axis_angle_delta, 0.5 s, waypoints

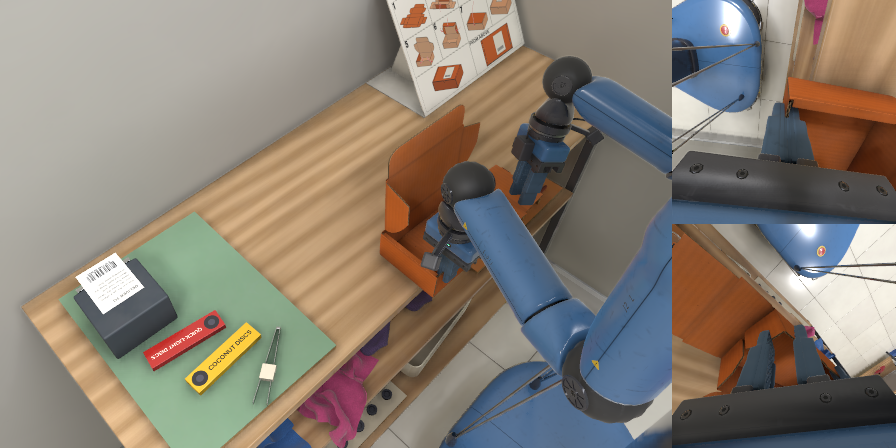R 341 -117 100, -7 29 -95, -82 52 22, 24. L 352 91 51, 0 0 -100, 100 -6 0, 2. Base. Camera 94 630 890, 44 -45 -78, -72 -69 -1

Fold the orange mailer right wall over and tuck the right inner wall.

right position: -0.1 -7.1 -2.0; rotation: 0.43 0.25 -0.87 36.1; gripper: 0.0
left position: 0.0 0.0 -0.1; rotation: -0.95 -0.32 0.05 0.4; gripper: 0.0
base: 0.0 0.0 0.0
